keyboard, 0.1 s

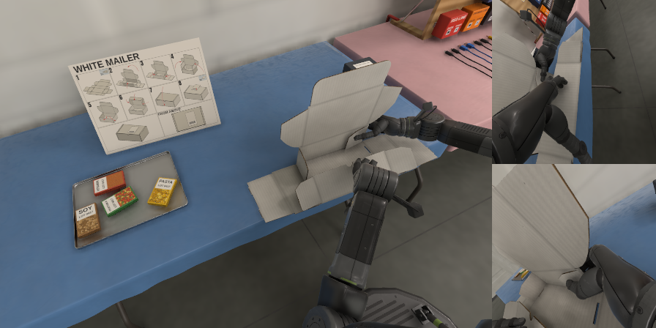R 311 637 627, -87 24 -42, -45 -7 89, 4, tips 14 32 123, 21 51 125, 4 50 125, -11 49 120, -28 87 110. L 276 667 423, -18 98 13, -59 0 -81, 96, tips 15 36 106, 21 -130 107, 4 -130 108, -14 -130 104, -30 -124 85. Base. Camera 1454, -5 77 63, 100 6 0

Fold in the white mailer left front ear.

R> x4 L> q1
